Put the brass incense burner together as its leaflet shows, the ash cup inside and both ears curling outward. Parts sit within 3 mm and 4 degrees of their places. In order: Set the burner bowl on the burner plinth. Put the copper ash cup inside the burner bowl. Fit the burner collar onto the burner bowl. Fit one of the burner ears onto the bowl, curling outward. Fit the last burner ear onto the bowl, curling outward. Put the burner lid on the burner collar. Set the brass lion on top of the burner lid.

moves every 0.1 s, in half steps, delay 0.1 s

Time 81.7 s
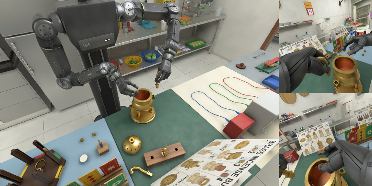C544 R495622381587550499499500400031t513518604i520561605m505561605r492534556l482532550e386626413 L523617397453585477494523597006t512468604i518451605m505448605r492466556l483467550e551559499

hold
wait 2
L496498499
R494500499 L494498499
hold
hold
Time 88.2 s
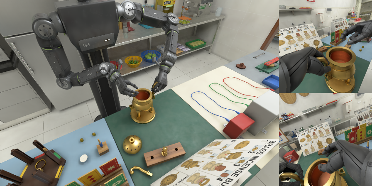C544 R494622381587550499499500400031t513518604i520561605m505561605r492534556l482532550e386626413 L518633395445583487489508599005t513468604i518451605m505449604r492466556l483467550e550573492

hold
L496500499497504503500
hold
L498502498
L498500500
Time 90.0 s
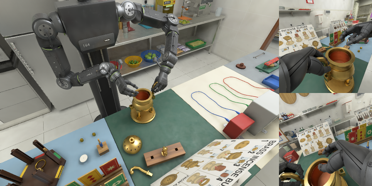C544 R494622381587550499499500400031t513518604i520561605m505561605r492534556l482532550e386626413 L518633395443581487491509599005t513468604i518451605m505449604r492466556l483467550e550574492

L510446508
L512434510
L513430512
L512436510
L508448508
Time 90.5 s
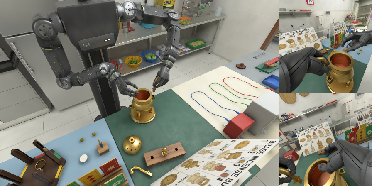C544 R494622381587550499499500400031t513518604i520561605m505561605r492534556l482532550e386626413 L521622396443581487491509599005t513468604i518451605m505449604r492466556l483467550e551565496

L505466505
hold
hold
hold
hold
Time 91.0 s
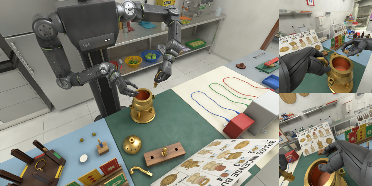C544 R494622381587550499499500400031t513518604i520561605m505561605r492534556l482532550e386626413 L522617397443581487491509599005t513468604i518451605m505449604r492466556l483467550e552562497

L491512496502498498500
L484528493503496497500
L477544489503494495500
L477552489503494495500
L480552492503496495500
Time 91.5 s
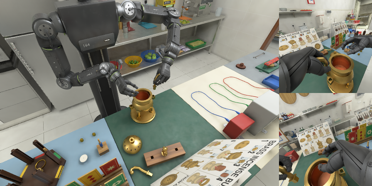C544 R494622381587550499499500400031t513518604i520561605m505561605r492534556l482532550e386626413 L520621396445582487489508599005t513468604i518451605m505449604r492466556l483467550e552565495

L487548495
L491540498
L494534499
L496524501
hold
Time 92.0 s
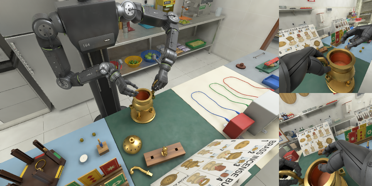C544 R494622381587550499499500400031t513518604i520561605m505561605r492534556l482532550e386626413 L518631395446583488488507599005t513468604i518451605m505449604r492466556l483467550e551572493

hold
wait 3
L498500500
L498502500498500500500
L498506500
L498506500
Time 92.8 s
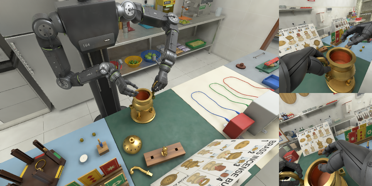C544 R494622381587550499499500400031t513518604i520561605m505561605r492534556l482532550e386626413 L518632395446583487488507599005t513468604i518451605m505449604r492466556l483467550e550573493

L498506500
L498506500
L496508501
L497510503
L498498500
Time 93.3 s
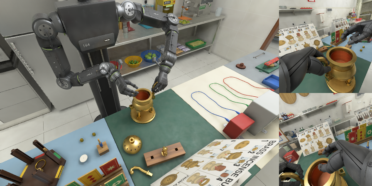C544 R494622381587550499499500400031t513518604i520561605m505561605r492534556l482532550e386626413 L519633395446583487488508599005t513468604i518451605m505449604r492466556l483467550e550573492

L498496500
hold
hold
hold
hold
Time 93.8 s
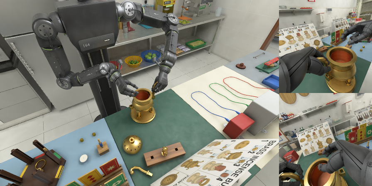C544 R494622381587550499499500400031t513518604i520561605m505561605r492534556l482532550e386626413 L519633395446583487488508599005t513468604i518452604m505449604r492466556l483467550e550573492

hold
L496496501
L496494501
hold
hold
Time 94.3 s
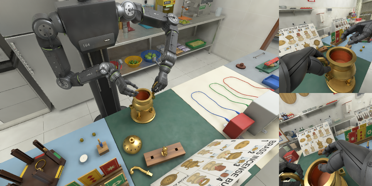C544 R494622381587550499499500400031t513518604i520561605m505561605r492534556l482532550e386626413 L518633395446583487488508599005t513468604i518452604m505449604r492466556l483467550e550573492

L496498501500502498500
L496500501
hold
L496502501500500500500
hold
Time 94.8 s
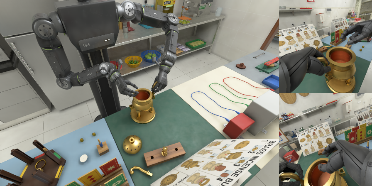C544 R494622381587550499499500400031t513518604i520561605m505561605r492534556l482532550e386626413 L518633395446583487489508599005t513468604i518452604m505449604r492466556l483467550e550573492

L496502501
L498502500
L498504500
L498498500
hold
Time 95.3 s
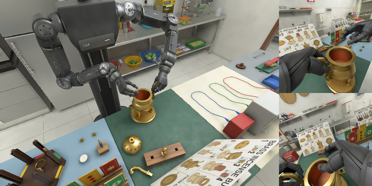C544 R494622381587550499499500400031t513518604i520561605m505561605r492534556l482532550e386626413 L518633395446583487489508599005t513468604i518452604m505449604r492466556l483467550e550573492

hold
hold
L496498501
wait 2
L496496501
L498494500500500502500
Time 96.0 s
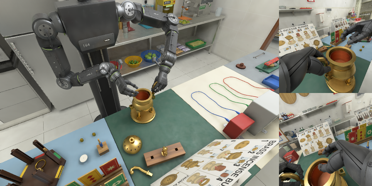C544 R494622381587550499499500400031t513518604i520561605m505561605r492534556l482532550e386626413 L518633395446583487489508599005t513468604i518452604m505449604r492466556l483467550e550573492

hold
L498496500500502502500
hold
L496500501
hold
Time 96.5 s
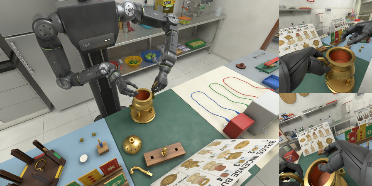C544 R494622381587550499499500400031t513518604i520561605m505561605r492534556l482532550e386626413 L518633395445583488489508599005t513468604i518452604m505449604r492466556l483467550e550573492

L498502500
L498502500
L498502500
L496502501
L496504501
hold
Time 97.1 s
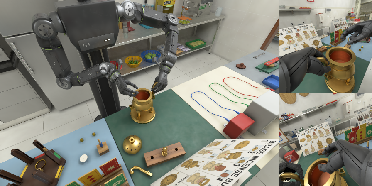C544 R494622381587550499499500400031t513518604i520561605m505561605r492534556l482532550e386626413 L518633395445582488489508599005t513468604i518452604m505449604r492466556l483467550e550574492

L498498500
hold
hold
hold
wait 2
L498490500
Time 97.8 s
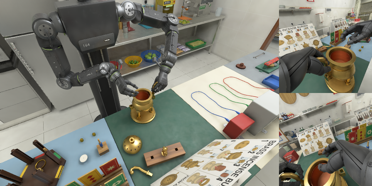C544 R494622381587550499499500400031t513518604i520561605m505561605r492534556l482532550e386626413 L518633395445582488489508599005t513468604i518452604m505449604r492466556l483467550e550574492

L498478502
L503460505
L508444508
L512434510
L514430509
